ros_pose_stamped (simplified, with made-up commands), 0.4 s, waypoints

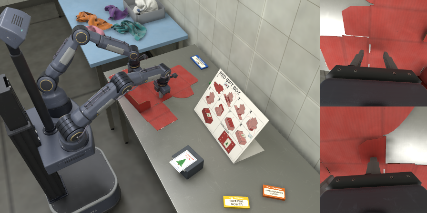R 638 -87 800, -2 15 -99, 9 -98 -15, 0. L 565 96 824, 1 0 -100, 8 -100 0, 59. Base. Camera -4 -1283 2127, 32 61 -72, 87 -50 -3
right_pose: {position: {x: 0.6382, y: -0.0874, z: 0.7996}, orientation: {x: -0.996, y: -0.046, z: 0.009, w: 0.075}}
right_gripper: {position: 0.0000}
left_pose: {position: {x: 0.5647, y: 0.0961, z: 0.8236}, orientation: {x: -0.999, y: -0.041, z: -0.004, w: 0.002}}
left_gripper: {position: 0.0589}
base: {forward: 0.0000, left: 0.0000, turn_left: 0.000}

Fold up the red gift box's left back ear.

right_pose: {position: {x: 0.6389, y: -0.0878, z: 0.7891}, orientation: {x: -0.996, y: -0.046, z: 0.010, w: 0.073}}
right_gripper: {position: 0.0004}
left_pose: {position: {x: 0.5928, y: 0.1651, z: 0.8252}, orientation: {x: -0.999, y: -0.046, z: -0.001, w: 0.000}}
left_gripper: {position: 0.0143}
base: {forward: 0.0000, left: -0.0001, turn_left: 0.000}
